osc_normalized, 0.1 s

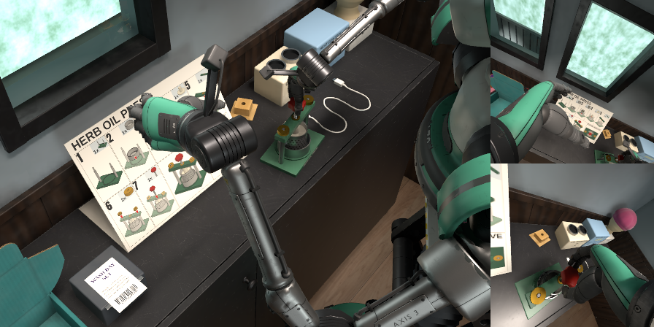R 347 -374 178, 1 0 -100, 23 -97 0, 45, tips 13 16 124, 23 76 125, 6 75 125, -9 41 57, -22 39 52. L 495 66 544, 1 -84 -55, -100 -5 6, 96, tips 15 12 123, 21 -106 124, 4 -106 125, -13 -107 122, -28 -104 102. Base. Camera 275 698 1150, 12 -65 -75, -98 -19 0

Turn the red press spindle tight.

[-0.001, 0.004, 0.000, 0.000, -0.003, 0.323, 0.18, 0.009, 0.053, 0.000, 0.000, -0.046, 0.000, 0.000, -0.058, 0.006, 0.000, 0.006, 0.039, 0.000, 0.006, 0.031, 0.000, 0.000, 0.000, 0.000, 0.000, 0.000, -1.00, 0.000, 0.000, 0.000, 0.000, 0.000, 0.000, 0.000, 0.000, 0.000, 0.000, 0.000, 0.000, 0.000, 0.000, 0.000, 0.000, 0.000, 0.000]
